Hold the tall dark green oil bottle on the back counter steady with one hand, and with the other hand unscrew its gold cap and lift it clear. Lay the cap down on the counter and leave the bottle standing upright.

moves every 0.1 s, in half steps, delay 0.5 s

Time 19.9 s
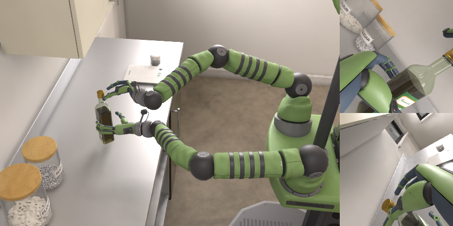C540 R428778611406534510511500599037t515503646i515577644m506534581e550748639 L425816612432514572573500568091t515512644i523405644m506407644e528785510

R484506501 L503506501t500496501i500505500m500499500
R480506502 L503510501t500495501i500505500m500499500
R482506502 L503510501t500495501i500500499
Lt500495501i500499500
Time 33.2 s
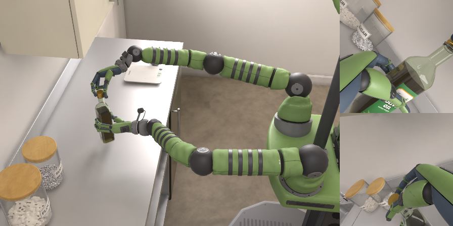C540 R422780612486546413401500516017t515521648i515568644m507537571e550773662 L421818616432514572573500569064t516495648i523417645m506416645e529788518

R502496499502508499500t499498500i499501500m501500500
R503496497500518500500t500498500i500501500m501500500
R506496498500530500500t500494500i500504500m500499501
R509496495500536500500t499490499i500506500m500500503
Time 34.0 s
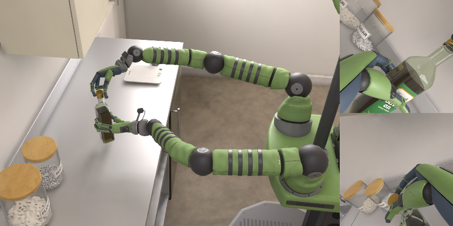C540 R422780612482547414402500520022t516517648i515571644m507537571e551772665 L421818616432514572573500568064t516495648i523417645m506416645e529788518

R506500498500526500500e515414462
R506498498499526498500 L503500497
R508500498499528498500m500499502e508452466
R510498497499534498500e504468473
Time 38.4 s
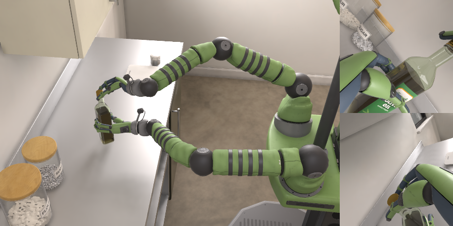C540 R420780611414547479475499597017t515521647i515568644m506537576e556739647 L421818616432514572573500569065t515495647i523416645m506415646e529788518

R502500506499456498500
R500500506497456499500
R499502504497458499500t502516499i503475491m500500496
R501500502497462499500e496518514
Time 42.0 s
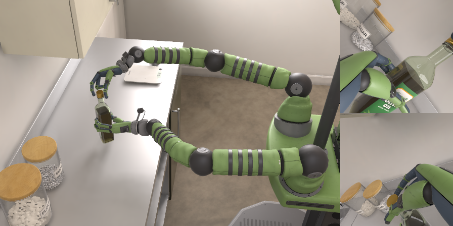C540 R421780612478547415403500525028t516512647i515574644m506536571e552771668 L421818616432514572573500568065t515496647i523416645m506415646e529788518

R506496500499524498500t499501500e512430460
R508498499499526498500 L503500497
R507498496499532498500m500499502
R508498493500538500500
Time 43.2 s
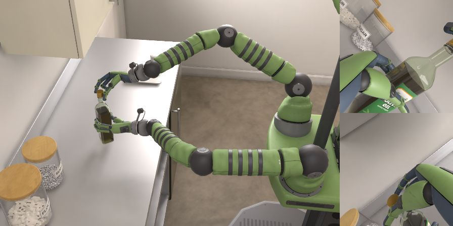C540 R421780612432547444436500577033t516506646i515575644m507534579e561737663 L421818616432514572573500569065t514496647i523416645m506415646e529788518

R503498491502544499500
R501498491500544500500
R501498491500544500500 Lt502463501
R501500491500542500500
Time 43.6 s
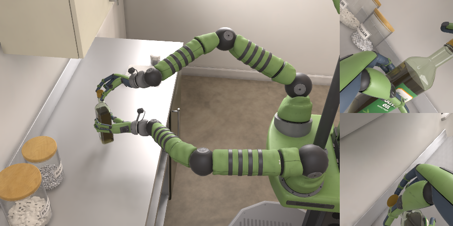C540 R421779612419547464459500591033t516506646i515575644m507534579e559736654 L421818616432514572573500569065t514496647i523416645m506415646e529788518

R502498493500536500500
R503498497500526500500
hold
Lt502463500
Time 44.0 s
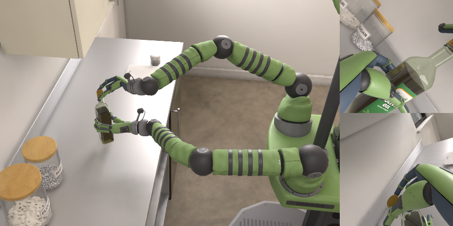C540 R421779612413547487485500599033t516506646i515575644m507534579e554740641 L421818616432514572573500569065t514496647i523416645m506415646e529788518

R503498501501502502500
hold
hold
R500500500t499505500i500496500m500499502
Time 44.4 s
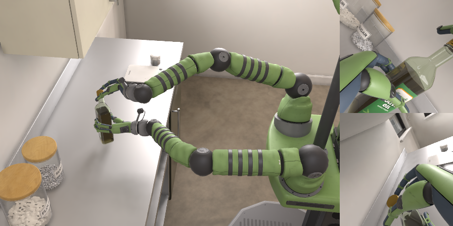C540 R420780612412547507508500600033t516506646i515575644m507534579e551747628 L421818616432514572573500569064t515495647i523416645m506415646e529788518

R498502501
Rt499505500i500496500
Rt498505500i500496500
Rt498500500i500496500
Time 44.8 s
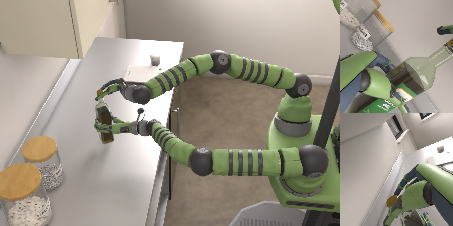C540 R420779612412547509511500599033t516506646i515575644m507534579e550748626 L421818616432514572573500569065t515495647i523416645m506415646e529788518

R503496501500498500500i500496500
R503498501500492500500i500496500
R502498499500484500500t499501500i500499500
R503498501500472500500t499511501i501492497m500499499
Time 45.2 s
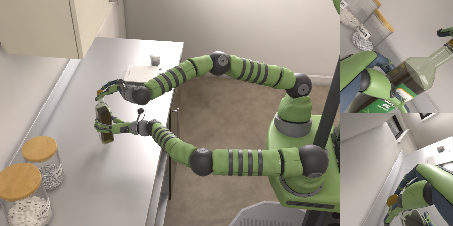C540 R420780612412547509511500599027t517510646i515571644m506535579e550749625 L421818616432514572573500569065t515495647i523416645m506415646e529788518

R503498503500462500500t499520501i501483494m500500496
R504498505500456500500t500526501i502478492
R506498506500456500500m501500496
R506498504500454500500t501522500i502475491m501500496e520480582
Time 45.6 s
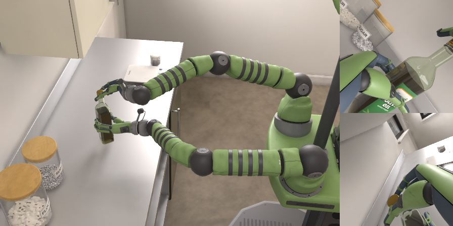C540 R420780612412547508509500600026t516510646i515567644m506535579e550748626 L421818616432514572573500569065t515495647i523416645m506415646e529788518

R504498505500454500500
R502498506497454499500i502476492m500500496
R502498506497454499500
R502498506497456499500
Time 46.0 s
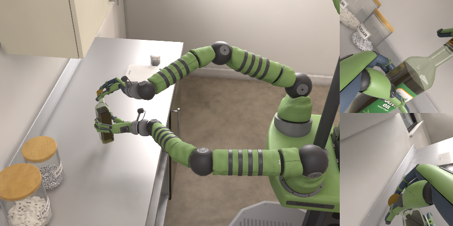C540 R420780611412547491489499599020t515516647i515566643m506536577e553742638 L421818616432514572573500569065t515495647i523416645m506415646e529788518

R502498508499456498500t502517500i502474491m500500496
R502498506499456498500
R502498506500454500500i502475491m501500496
R501498504498458501500
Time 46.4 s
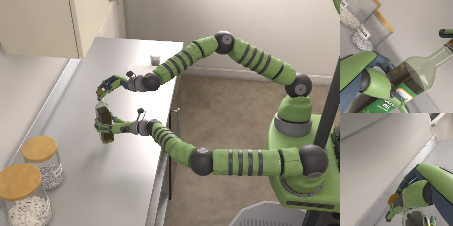C540 R420780611418547467462499593017t515519648i515567644m506537576e557738652 L421818616432514572573500569065t515495647i523416645m506415646e529788518

R501500504498460501500t500514499m501500496e501512515
R501498502500466500500e495518512
R501498502500472500500
R500498500500476500500
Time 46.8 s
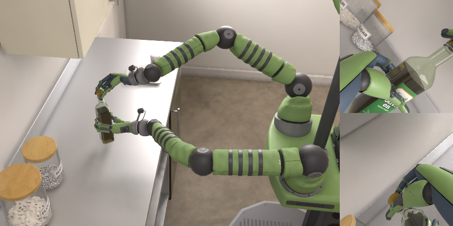C540 R421780611430548446439500579015t516522648i516566644m506537573e561737661 L421818616432514572573500569065t515495647i523416645m506415646e529788518

R501498497500478500500
R502498499500478500500
R501496502500474500500
R501496504500468500500
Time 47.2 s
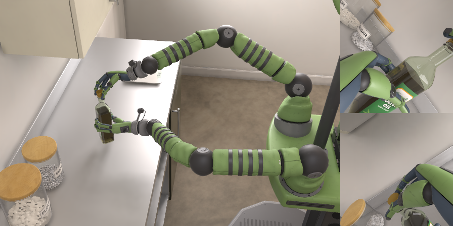C540 R421780611446547430421500561016t517521648i516566644m507537571e561739665 L421818616432514572573500569065t515495647i523416645m506415646e529788518

R499494504500462500500
R499494504501458502500
R499494504499460503500
R500498500499468503500
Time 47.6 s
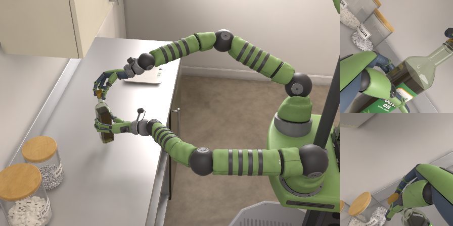C540 R421780611457547423412500548016t517521648i516566644m507537570e558753673 L421818616432514572573500569065t516495647i523416645m506415646e529788518

R503494497501478502500
R504486494
R505474496500496500500
R506466498500500500500
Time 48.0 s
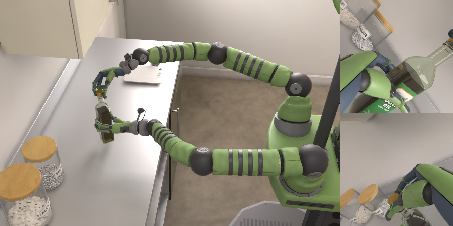C540 R421779612473547416405500531016t517521648i516566644m507537570e554767671 L421818616432514572573500569065t516495647i523416645m506415646e529788518

R504462499
R504462499
R505470496
hold
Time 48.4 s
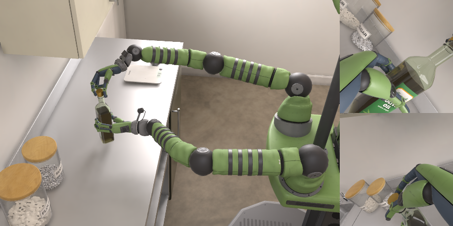C540 R422778612486547413401500515016t517521648i516566644m507537570e549771660 L421818616432514572573500568065t516495647i523416645m506415646e529788518

hold
hold
hold
hold
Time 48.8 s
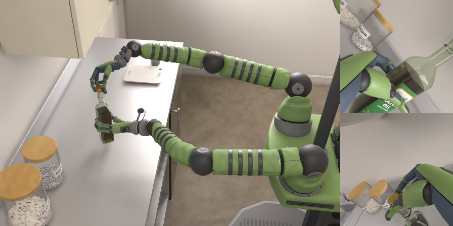C540 R422773612487547413401500515016t517521648i516566644m507537570e549768657 L421818616432514572573500568065t515495647i523416645m506415646e529788518

hold
hold
R513498513 L501496497t501476502i498523496m500511498
R522498529 L501492497t500494501i499506500m500503500
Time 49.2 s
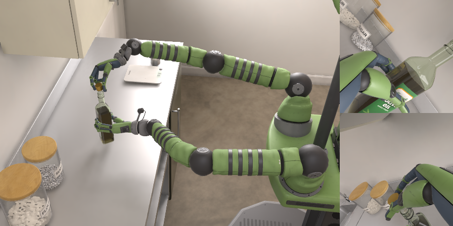C540 R422771612486547413401500515016t517521648i516566644m507537570e549767656 L421818616432514572573500568065t515495647i523416645m506415646e529788518

R536502564 L501488497t500501500i500499500m500499500
R546510590 L501484497t500501500i500499500m500499500
R551530603502500499500 Lt501501500i500498500m500498500
R551552597 Lt501501500i500498500m500498500
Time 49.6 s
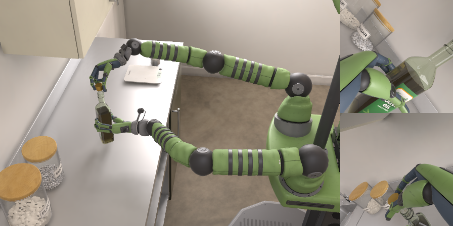C540 R422771612486547413401500515016t517521648i516566644m507537570e549767657 L421818616432514572573500568065t515495647i523416645m506415646e529788518

R543578581 Lt501508498i500494499m500494499
R534596567 Lt501516497i500489498m500490498
R527610550502500499500 Lt501519497i500486499m500487498
R521616537 Lt500519497i500487499m500488498
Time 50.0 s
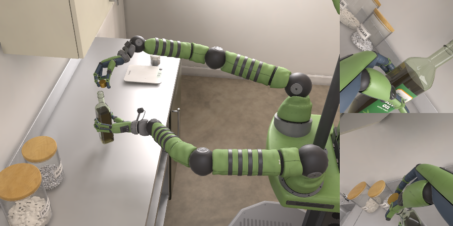C540 R427772623486547413401500516016t517521648i516566644m507537570e555770675 L421817616432514572573500569070t514498647i523414646m506413646e528787517

R516622524 Lt499511498i500493500m500493499
R513624519 Lt499505499
R511624513502500499500
R509624510
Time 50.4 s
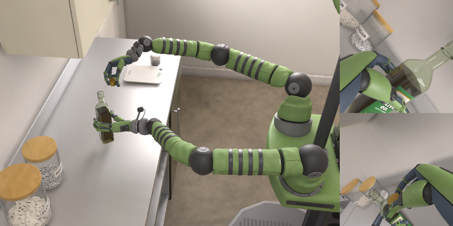C540 R434784637486548413401500516016t517521648i516566644m507537570e561777686 L421816616432514572573500569084t515506645i523407645m506407645e529787517

R508624504
R505624503503500501500
R503614503
R503598501e495568464
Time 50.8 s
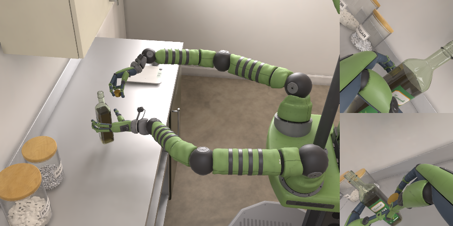C540 R437806643486549414401500516016t517521648i516566644m507537570e565790691 L421816616432514572573500569112t515523643i523395644m506396644e529787517

R502572499t500516500i501477491m500500497e493564460
R503550497e494556462
R503530497e495546464
R504522499e493538466
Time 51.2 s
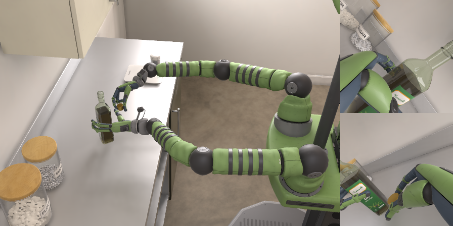C540 R438831645486550414401500516016t517521648i516566644m507537570e566806689 L421816616432514572573500569112t515523643i523395644m506396644e528787517

R503516497m500499498e493536465
R503512497e492526469
R503506497e493516477 Le501510502
hold
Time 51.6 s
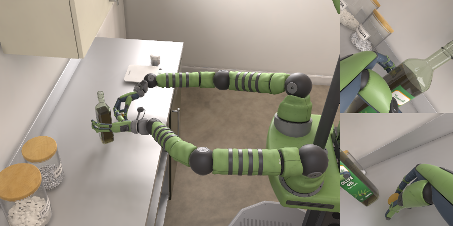C540 R437844645486550414401499516015t517522648i515566644m507538569e566815684 L421816616432514572573500569112t515523643i523395644m506396644e529787517

hold
hold
hold
Rt498514499
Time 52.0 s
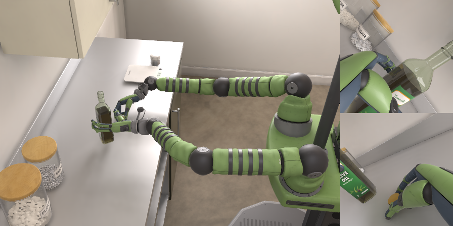C540 R438847645486550414401499516014t517522648i515566644m507537568e566821679 L421816616432514572573500569112t515523643i523395644m506396644e529787517

hold
L503498497
hold
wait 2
Rt499511499i502483494 L504496494
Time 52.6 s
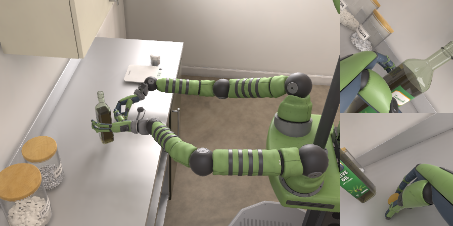C540 R438848645486550414401499516014t517522648i515566644m506537568e566822678 L421816616432514572573500569112t515523643i523395644m506396644e529788517

Rt500504500i501494499 L508496491
Rt500500501i500501500m500500499 L516494484
R501498497t500500501m500500499 L522494478
R501496497t499499500i499502499m501500500 L531490467
R502494499t499498500i499502500m500500501 L537488458
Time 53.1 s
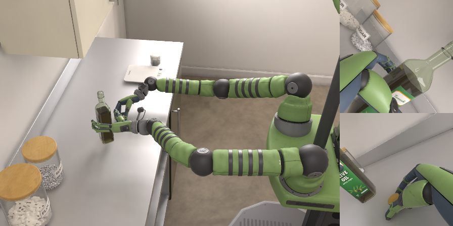C540 R438848645486550414401499516015t517522648i515566644m506537568e566823678 L421816616432514572573500569112t515523643i523395644m506396644e529788517

R503484501t499493499i500506500m500499502 L546486453
R504470505t498485497i500511499m500500502 L548482448
R505442515t498483497i500512499m500498505 L550480448
R507418527t498489498i500507500m500495507 L550478446
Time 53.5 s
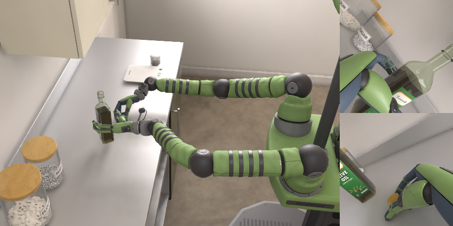C540 R438848645486550414401499516018t518520649i515568645m506537567e566823678 L423816614432514572573500569112t515523643i523395644m506396644e528787514

R509406541t499495499m500498509 L550476448e511484437
R512406549 L548476448
R512410557m500501506 L544474454
R513416559m500500503 L539474460
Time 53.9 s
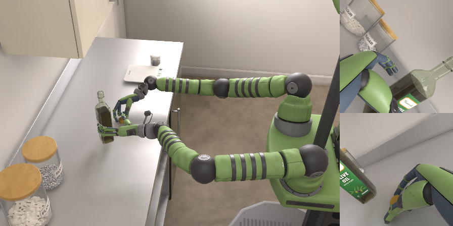C540 R438846645486550414401499516028t517512648i515574644m507536569e566822679 L431814606432514572573500569112t515523643i523395644m506396644e529783503

R510434551 L531480471
R509454535m500499501 L521486481
R506476517
L504496494
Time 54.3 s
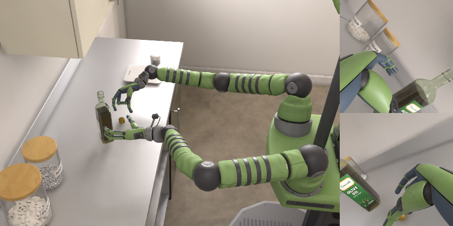C540 R439831652486550415401499516042t515501645i515581644m507534577e566815684 L439810597432514572573500569112t515523643i523395644m506396644e531779491

hold
Rm500500501
hold
hold
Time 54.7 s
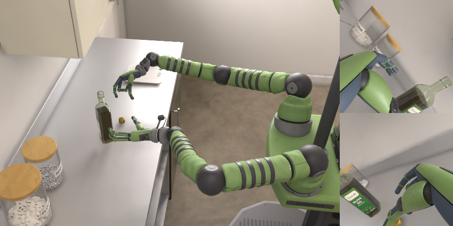C540 R440819661486550414401499516042t515501645i515581644m506534580e566807688 L445807591432514572573500569112t515523643i523395644m506396644e533775484

hold
hold
R502496499
hold
hold
R501498497
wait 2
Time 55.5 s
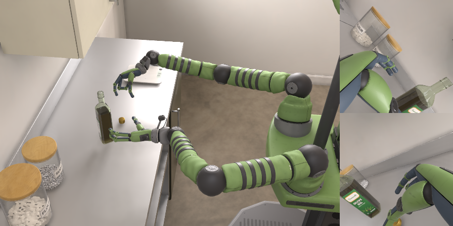C540 R440818662486550414401499516042t515500645i515581644m506534580e566807688 L445806591432514572573500569112t515523643i523395644m506396644e533775483

hold
hold
hold
hold
hold
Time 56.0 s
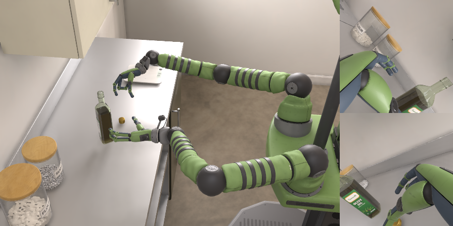C540 R440818662486550414401499516042t515500645i515581644m506534580e566806688 L445806591432514572573500569112t515523643i523395644m506396644e533775483

hold
hold
hold
hold
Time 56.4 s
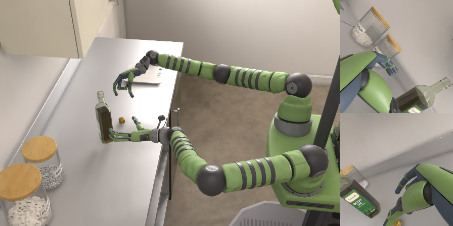C540 R440818662486550414401499516042t515500645i515581644m506534580e566806688 L445806591432514572573500569112t515523643i523395644m506396644e533775483

hold
hold
hold
hold
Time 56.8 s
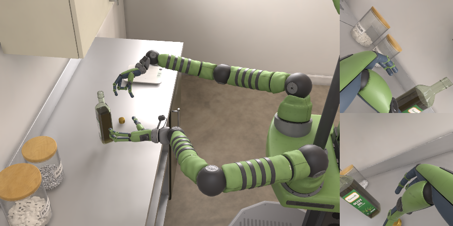C540 R440818662486550414401499516042t515500645i515581644m506534580e566806688 L445806591432514572573500569112t515523643i523395644m506396644e533775483

done
